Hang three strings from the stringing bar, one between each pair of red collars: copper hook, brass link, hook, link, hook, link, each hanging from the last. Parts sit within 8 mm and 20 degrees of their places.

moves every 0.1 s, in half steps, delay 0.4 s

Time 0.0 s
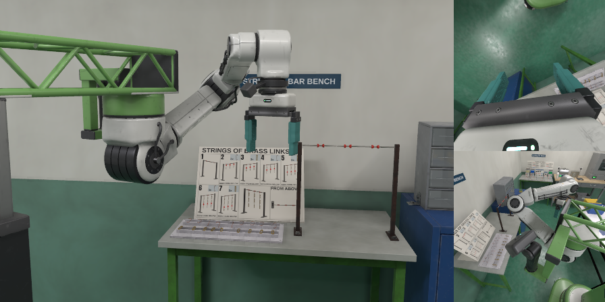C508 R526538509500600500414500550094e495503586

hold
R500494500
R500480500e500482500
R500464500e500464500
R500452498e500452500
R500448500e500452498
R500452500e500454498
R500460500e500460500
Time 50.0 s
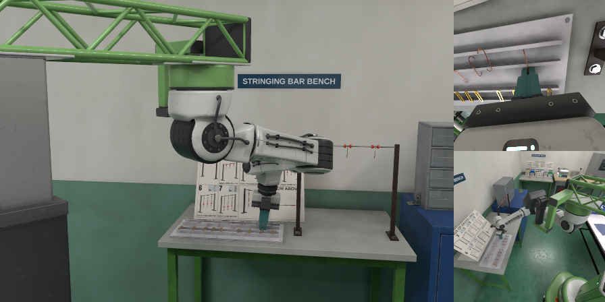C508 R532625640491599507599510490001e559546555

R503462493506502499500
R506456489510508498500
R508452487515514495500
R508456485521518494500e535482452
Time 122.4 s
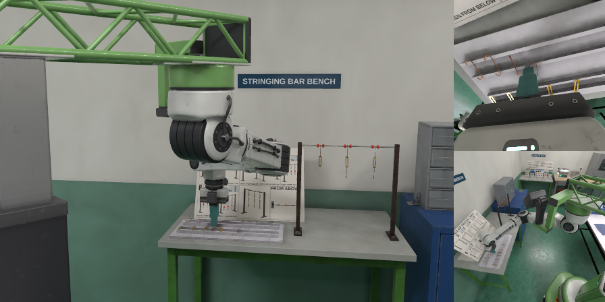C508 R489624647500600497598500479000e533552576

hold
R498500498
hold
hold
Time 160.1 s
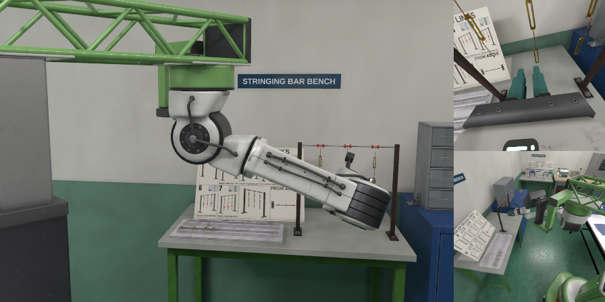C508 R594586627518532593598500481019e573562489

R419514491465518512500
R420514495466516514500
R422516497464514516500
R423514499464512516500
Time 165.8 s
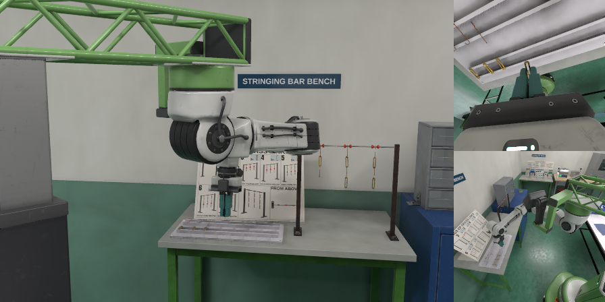C508 R501609627497600492595500467008e554535564

R561482490534510484500e536500437
R561484492534508484500e534506436
R561484492534504482500
R562482494534502482500
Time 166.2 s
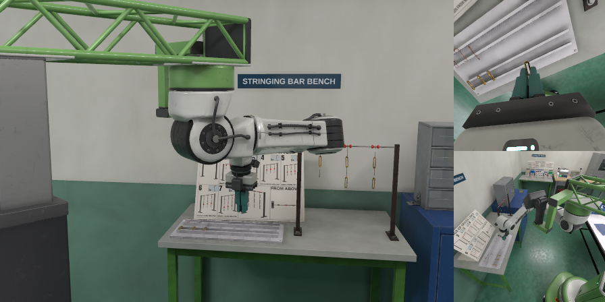C508 R515604624506599516591501458008e565532549

R562484496536498482500
R561484498536494482500
R561484498534492482500
R561484500534490484500
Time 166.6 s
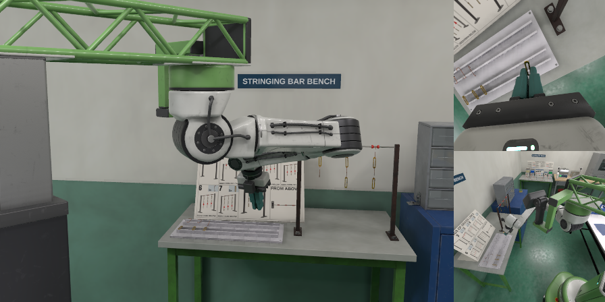C508 R528600622519590538588502453008e573532536

R563484502534488486500
R563484504534484486500
R564484508532482487500
R565484512532482487500
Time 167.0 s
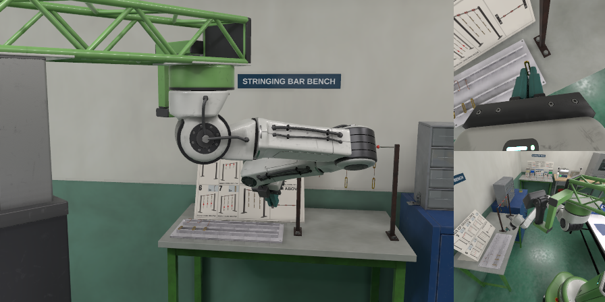C508 R541597622528575560590501456008e577538521

R567484515533482489500
R570484521533480490500
R574486530531480493500
R571486539527482493500
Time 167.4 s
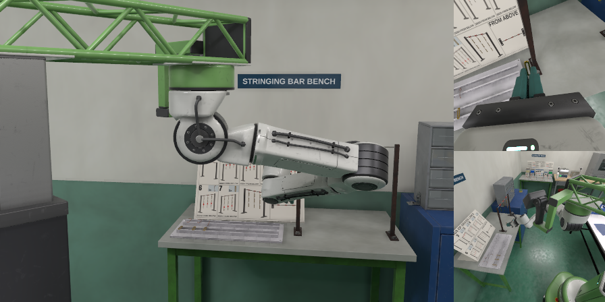C508 R555594623527556578594501466008e578546503

R560488545518488497500
R546490545510496498500
R529494542
R516498534
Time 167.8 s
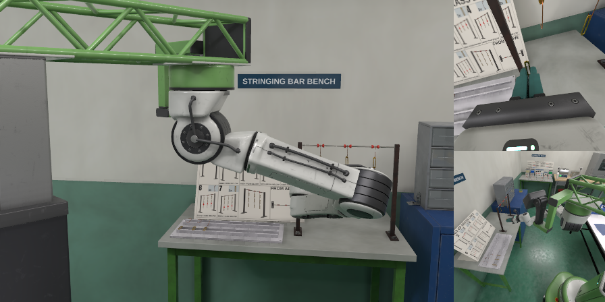C508 R569591627519535592598500480008e574559491

R507498519
hold
hold
hold
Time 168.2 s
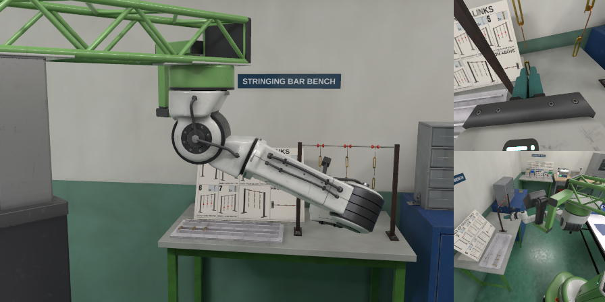C508 R579589636514526595599500485008e571566497

R500492514
R503486528502498500500
R503484528
R501482516500500500500
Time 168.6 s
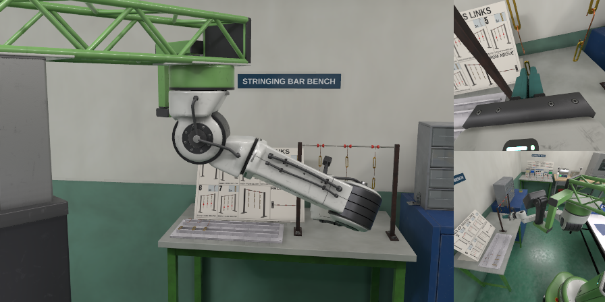C508 R580589639515526595599500485008e571566499

R499478506
R500478500
R499486494
R499492492
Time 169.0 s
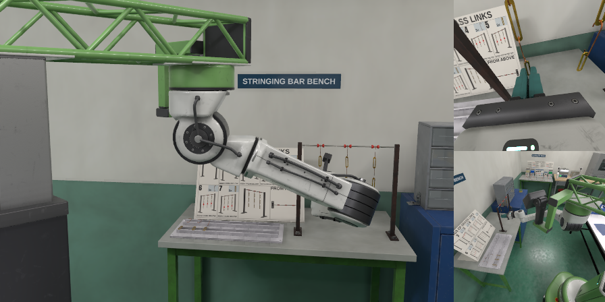C508 R581587643514525596599500486008e572565503

R498498490
R500500490
R501506492
R499510496
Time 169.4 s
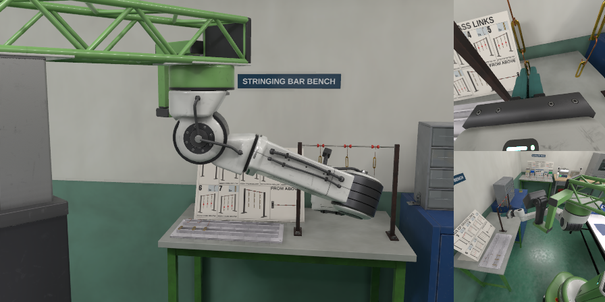C508 R581583643514526596599500485008e574561503

R498510498
R500508500
hold
hold
